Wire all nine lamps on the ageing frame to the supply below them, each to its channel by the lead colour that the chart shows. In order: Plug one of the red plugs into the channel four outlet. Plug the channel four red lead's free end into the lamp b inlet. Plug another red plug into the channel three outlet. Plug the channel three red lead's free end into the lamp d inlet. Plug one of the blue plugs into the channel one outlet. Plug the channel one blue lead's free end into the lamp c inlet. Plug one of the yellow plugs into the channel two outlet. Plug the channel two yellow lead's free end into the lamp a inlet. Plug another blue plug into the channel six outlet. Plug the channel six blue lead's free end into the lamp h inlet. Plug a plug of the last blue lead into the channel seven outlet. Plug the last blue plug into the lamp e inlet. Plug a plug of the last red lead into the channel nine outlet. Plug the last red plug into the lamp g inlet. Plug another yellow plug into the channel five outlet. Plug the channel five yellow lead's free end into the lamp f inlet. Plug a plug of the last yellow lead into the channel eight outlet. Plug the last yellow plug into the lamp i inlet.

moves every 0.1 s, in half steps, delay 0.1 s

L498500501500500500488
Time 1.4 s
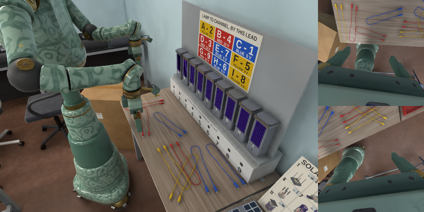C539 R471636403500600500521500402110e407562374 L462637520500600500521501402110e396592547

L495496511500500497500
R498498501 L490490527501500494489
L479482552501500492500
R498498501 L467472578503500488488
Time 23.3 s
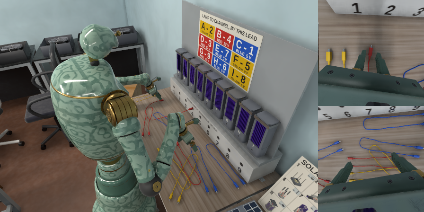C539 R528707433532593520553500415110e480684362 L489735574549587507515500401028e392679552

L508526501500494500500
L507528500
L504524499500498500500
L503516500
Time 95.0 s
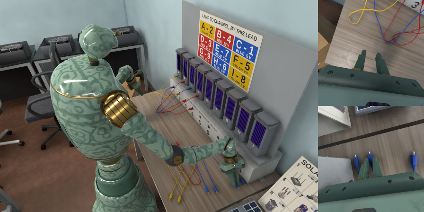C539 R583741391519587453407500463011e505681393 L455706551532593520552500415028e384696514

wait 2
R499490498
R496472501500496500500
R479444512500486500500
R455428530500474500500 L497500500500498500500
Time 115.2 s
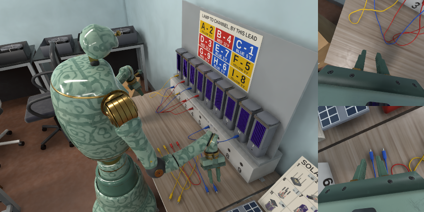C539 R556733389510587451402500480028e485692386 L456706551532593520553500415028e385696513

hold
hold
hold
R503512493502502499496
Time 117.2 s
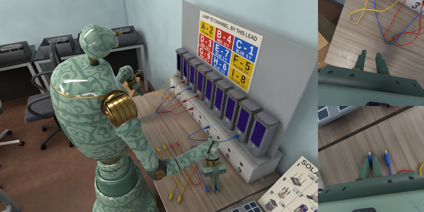C539 R557741386509586451402500481011e486690383 L456707551532593520553500415028e385696513

R499506498500500500500
hold
hold
hold
R499490498
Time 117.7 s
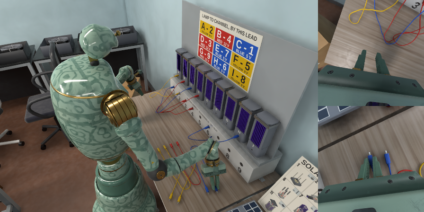C539 R557741386509586451402500481011e486690382 L456707551532593520553500415028e385696513

R500470500500496500500
R501436512500486500500
R498412531500472500500
R498400548500452500500e487504507
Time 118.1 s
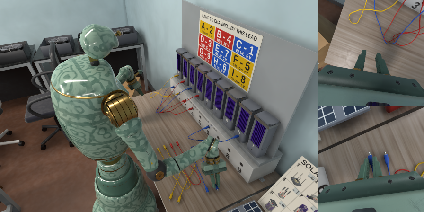C539 R557732388513587452403500474011e484691383 L456706551532593520553500415028e385696513

R497400564498436501500e493502497
R493410576498430501500e500500497
R492426587498428501500e506498498
R488452603500426500500e513492488
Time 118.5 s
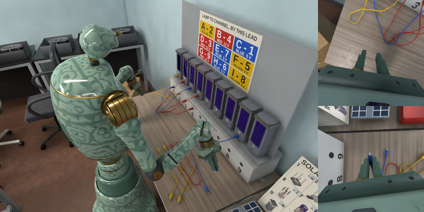C539 R556712402534586463426500433011e483691383 L456706551532593520553500415028e385696513

R480478616500424500500e520488480
R474496620501424502500e527484476
R471506620501424502500e532478477
R482522619501424502500
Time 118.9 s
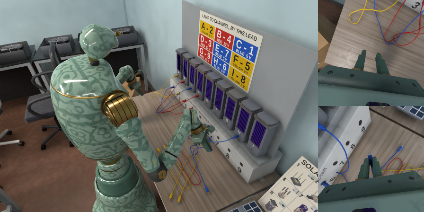C539 R552707423547586482465499406011e487689380 L456707551532593520553500415028e385696513

R499536614503424500500
R521546604503430500500
R536550590503440500500
R549544564503460500500
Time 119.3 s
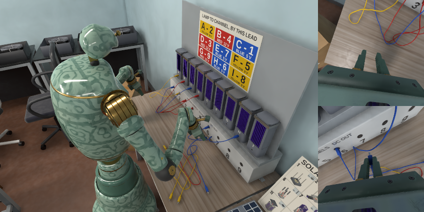C539 R553716450549587511523499403011e499683379 L456706551532593520553500415028e384696513

R555536535503478500500
R547528500
R534520475
R521512470
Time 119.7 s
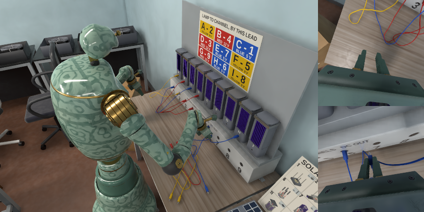C539 R563723455546587518537500407011e503680380 L456707551532593520553500415028e384696513

R511506477
R503502488
hold
hold
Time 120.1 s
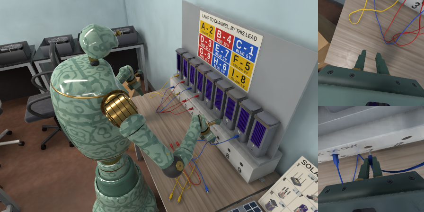C539 R565725451546587519537500407011e503679378 L456707551532593520553500415028e384696513

R500500500
hold
R505498504498500501500
R509496506498500504500
R512496506
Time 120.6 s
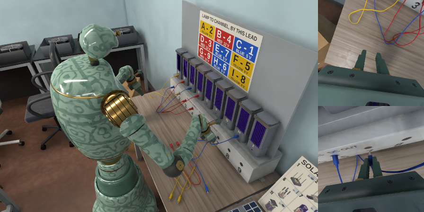C539 R566725451546587518537500407011e503679379 L456706551532593520553500415028e384696513

R514498505
R512500503
R512498506
R512498506
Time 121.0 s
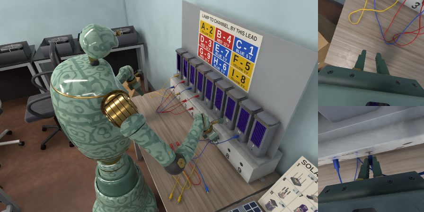C539 R568724452545588518537500407011e505679382 L456706551532593520553500415028e384696513

R516500505
R519500506
R519502506
R519502506
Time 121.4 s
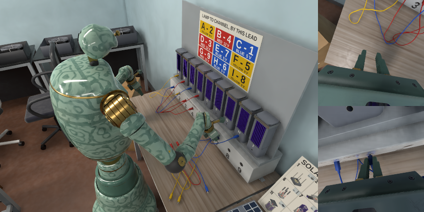C539 R570724453544588518537500407011e506678383 L455706551532593520553500415028e384696513

hold
L503500500
hold
R511502502
R504502499
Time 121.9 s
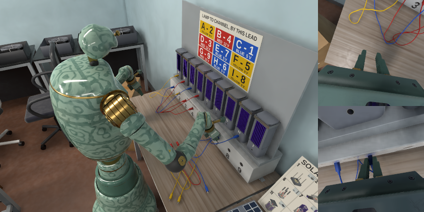C539 R570724453544588517537500407011e507678383 L455706551532593520553500415028e384696513

R496502498
hold
R496500498
hold
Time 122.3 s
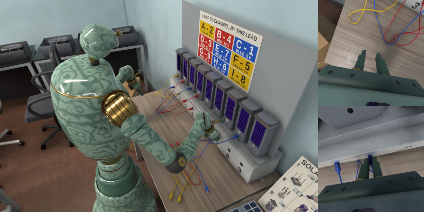C539 R570724453545587518537500407011e506678383 L456706551532593520553500415028e385696513

hold
R500498500500500500500
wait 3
R499500498500500500517
hold
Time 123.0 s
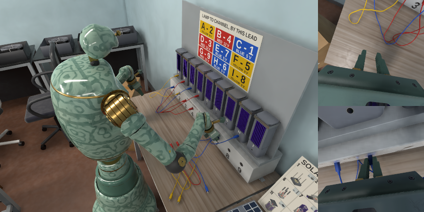C539 R570724453545587518537500407011e506678383 L456706551532593520553500415028e384696513

hold
hold
R496496498
R484490495
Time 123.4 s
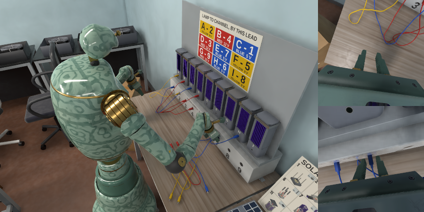C539 R570724453545588518537500407028e506678382 L456706551532593520553500415028e384696513

R469482485500502500500
R451470474500508500500
R441458459500520500500
R438452441500540500500
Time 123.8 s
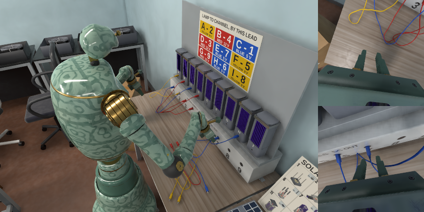C539 R561718447546587515531500405028e502679375 L456706551532593520553500415028e384696513

R444452429500558500500
R457456420500570500500
R472466414498574501500
R489478407497576500500
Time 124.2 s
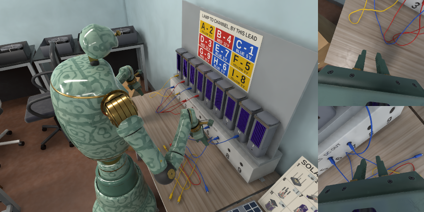C539 R551709431548587493484501401028e492685374 L456706551532593520553500415028e384696513

R496490402497576500500e453534537
R492500400497576500500e450534544
R486514402497576500500e444534555
R481534412497576500500e442532567
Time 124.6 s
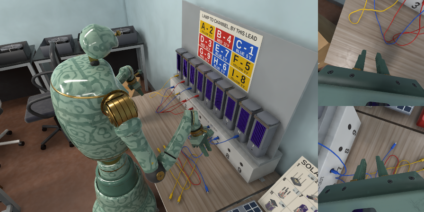C539 R550708410537587469434501425028e481692383 L456706551532593520553500415028e385696513

R478554422497576500500e449524566
R480572431497576500500e462516560
R484582440497568500500e479508542
R488580449497550500500
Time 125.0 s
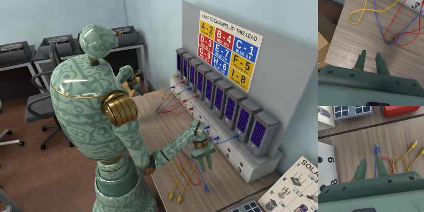C539 R546721396518587454407500464028e474695392 L456706551532593520553500415028e385696513

R493568460498532501500
R497550475500516500500
R501530487
R499514496
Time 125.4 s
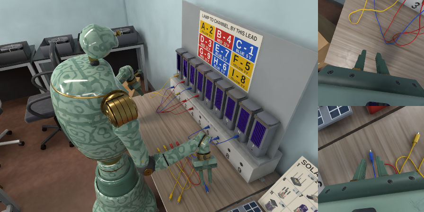C539 R545734389508587451401500484028e473696392 L456706551532593520553500415028e384696513

R499502498
hold
hold
R500500500
R500500500500500500496
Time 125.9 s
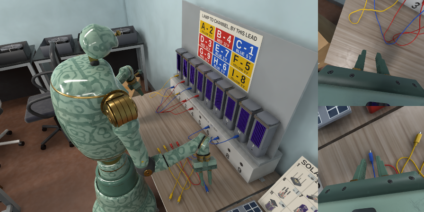C539 R545735388508587451401500484028e473696391 L456706551532593520553500415028e384696513

R501510494
R503522488500502500500
R502528486
R501528492e506496478
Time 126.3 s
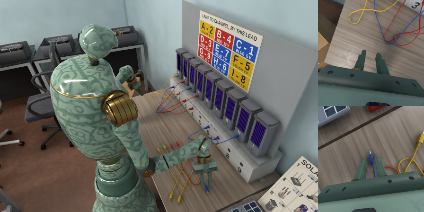C539 R546738387507587451401500485024e473695389 L456706551532593520553500415028e384696513

R501520494
R500512497
R499506498
hold
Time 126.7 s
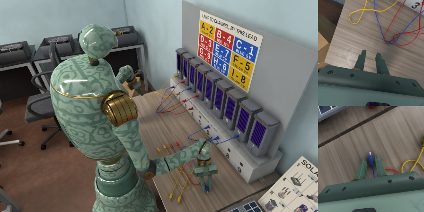C539 R546741386508587450401500485024e474695386 L456706551532593520553500415028e384696513

hold
R499506498500500500485
hold
hold
hold
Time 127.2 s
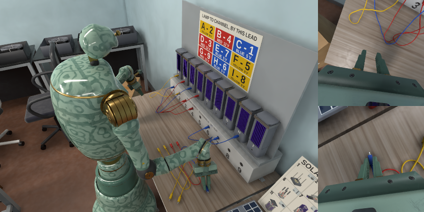C539 R546741386508586450401500485011e474695386 L456706551532593520553500415028e384696513

R499506498500500500494
R499506498500500500494
R499506498501500502494
hold
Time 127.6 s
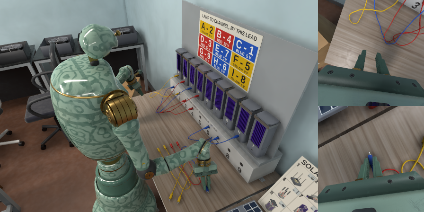C539 R546741386508586450401500485011e474695386 L456706551532593520553500415028e384696513

hold
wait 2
R499490498
R498472501500498500500
R502442516500492500500
